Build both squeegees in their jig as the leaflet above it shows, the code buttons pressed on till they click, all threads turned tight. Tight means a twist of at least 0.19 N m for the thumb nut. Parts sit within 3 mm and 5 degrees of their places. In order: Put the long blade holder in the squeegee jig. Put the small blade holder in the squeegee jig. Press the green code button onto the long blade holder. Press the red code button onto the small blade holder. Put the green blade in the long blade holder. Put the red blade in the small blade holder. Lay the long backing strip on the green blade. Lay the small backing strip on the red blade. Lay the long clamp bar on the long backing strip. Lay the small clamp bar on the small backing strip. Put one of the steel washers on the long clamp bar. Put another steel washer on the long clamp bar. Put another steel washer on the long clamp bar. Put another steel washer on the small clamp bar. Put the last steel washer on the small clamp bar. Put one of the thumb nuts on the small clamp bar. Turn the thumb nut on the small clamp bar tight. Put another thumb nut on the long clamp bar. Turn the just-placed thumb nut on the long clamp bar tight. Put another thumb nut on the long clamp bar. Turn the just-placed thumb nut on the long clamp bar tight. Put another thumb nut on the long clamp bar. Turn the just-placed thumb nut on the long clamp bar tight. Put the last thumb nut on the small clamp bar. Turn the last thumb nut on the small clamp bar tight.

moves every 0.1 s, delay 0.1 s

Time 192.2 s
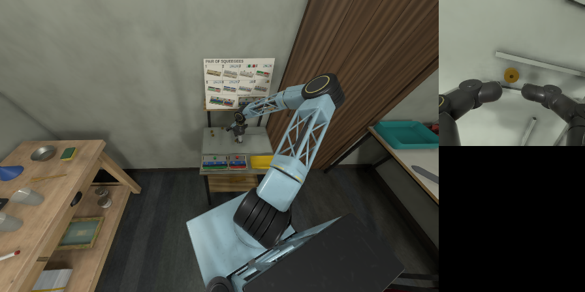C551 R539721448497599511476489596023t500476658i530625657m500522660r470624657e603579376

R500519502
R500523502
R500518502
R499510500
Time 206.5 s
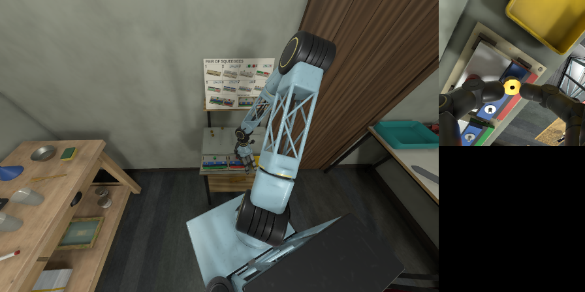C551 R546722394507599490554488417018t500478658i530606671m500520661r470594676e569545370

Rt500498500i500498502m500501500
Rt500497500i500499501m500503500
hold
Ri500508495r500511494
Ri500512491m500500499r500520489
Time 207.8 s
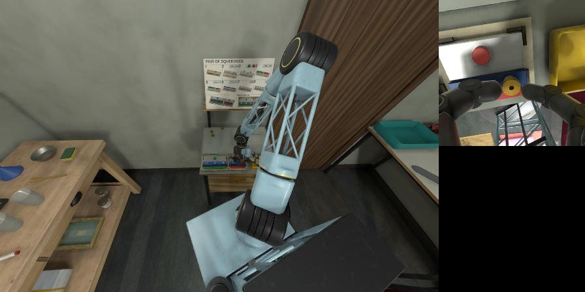C551 R546722394511599499599488492024t500475658i530621660m500522660r470624658e570545370

R501500500500450500500i500501499
R500500500500450500500
R500499500501450500500
R500500500501450500500
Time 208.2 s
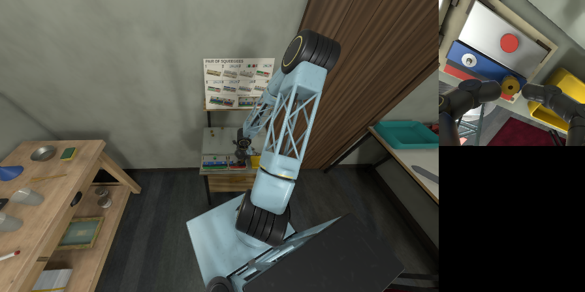C551 R546722394509599507579489560024t500475658i530625657m500522660r470625657e570544369

R501500500500450500500e496495497
R501499500500451500500
R501499500500451500500
R500500500500450500500
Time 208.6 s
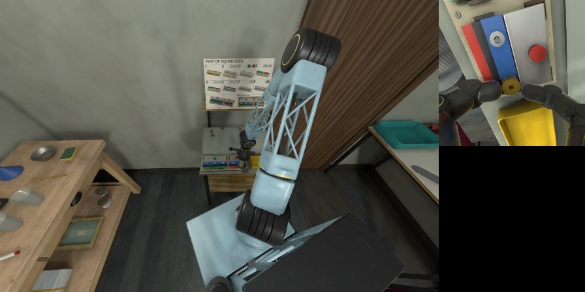C551 R546722394502599511519488598024t500475658i530625657m500522660r470625657e568542367

R499500501500450500500
R500500501500450500500
R500500500500450500500
R500500500500450500500
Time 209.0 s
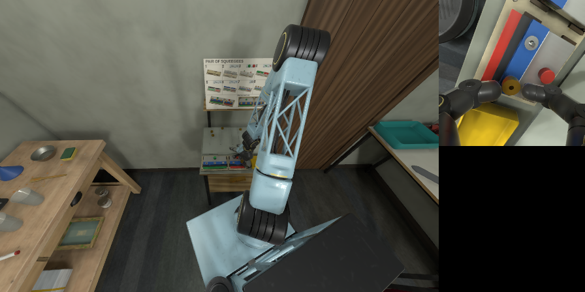C551 R546722395495599510457489590024t500475658i530625657m500522660r470625657e560540368

R500500500500451500500
R500500500500451500500e489501503
R500500500500451500500
R499500500500450500500
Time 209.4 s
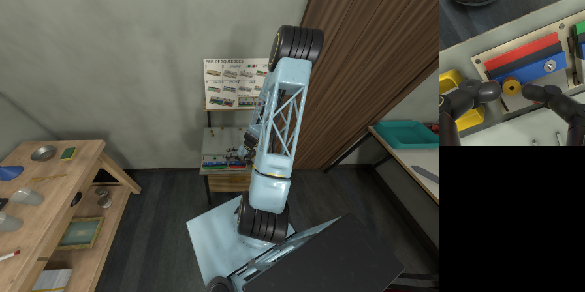C551 R546722395489599504405488530024t500475658i530625657m500522660r470625657e557540369

R500500500499461500500t500504500m500496500
R500500500499480500500t500505500m500495500
Rt500505500m500495500
Rt500504500m500496500
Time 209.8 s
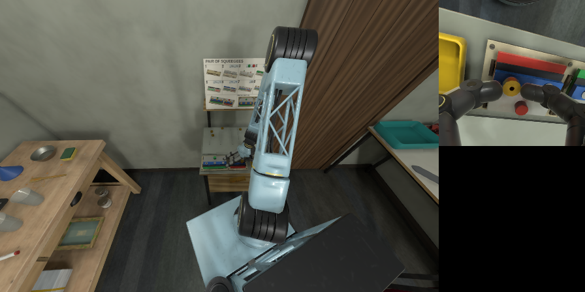C551 R545722394489599497403488478021t500476658i530625657m500521660r470625657e555541370

Rt500500499i500499501m500498499r500499501
R500500500t500501498i500497503m500495497r500496503
R500500500500511500500i500496504r500495504
R500499500500531500500t500503498i500495504m500494497r500495504
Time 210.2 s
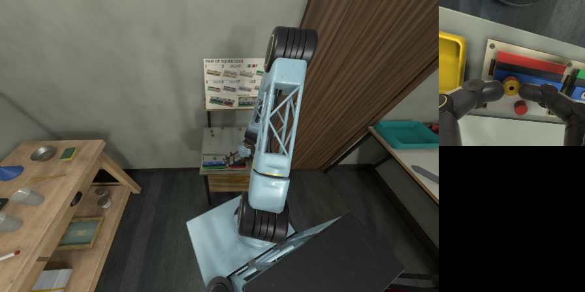C551 R545722394489599497403488477016t500478658i530624658m500518660r470623658e555541370

R501499500500545500500t500504498i500496504r500496504
R501499500500550500500i500495504m500493497r500495504
R501499500500551500500i500494504m500492496r500493505
R500499500500551500500t500505498m500491496r500492506
